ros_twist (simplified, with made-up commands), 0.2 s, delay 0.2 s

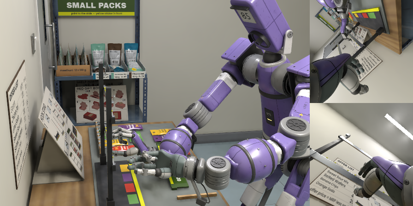R 716 -61 177, 97 -26 -2, 1 -5 100, 40, tips 15 19 124, 24 74 126, 7 75 125, -10 40 65. L 766 268 252, 99 -11 11, 10 99 11, 40, tips 15 -19 125, 24 -74 125, 7 -74 125, -10 -40 66. Base. Camera 1155 1153 757, -43 -85 -31, -90 44 2

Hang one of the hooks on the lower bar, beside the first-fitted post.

right_twist: {linear: {x: -0.148, y: 0.039, z: 0.097}, angular: {x: 0.00, y: 0.00, z: 0.00}}
right_gripper: {position: 0.040}
right_thumb: {thumb_x: 0.000, thumb_y: 0.000, thumb_z: 0.000}
right_index: {index_x: 0.000, index_y: 0.000, index_z: 0.000}
right_middle: {middle_x: 0.000, middle_y: 0.000, middle_z: 0.000}
right_ring: {ring_x: 0.000, ring_y: 0.000, ring_z: 0.000}
left_twist: {linear: {x: 0.000, y: 0.000, z: 0.000}, angular: {x: 0.00, y: 0.00, z: 0.00}}
left_gripper: {position: 0.040}
left_thumb: {thumb_x: 0.000, thumb_y: 0.000, thumb_z: 0.000}
left_index: {index_x: 0.000, index_y: 0.000, index_z: 0.000}
left_middle: {middle_x: 0.000, middle_y: 0.000, middle_z: 0.000}
left_ring: {ring_x: 0.000, ring_y: 0.000, ring_z: 0.000}
cmd_vel: {linear: {x: 0.000, y: 0.000}, angular: {z: 0.00}}
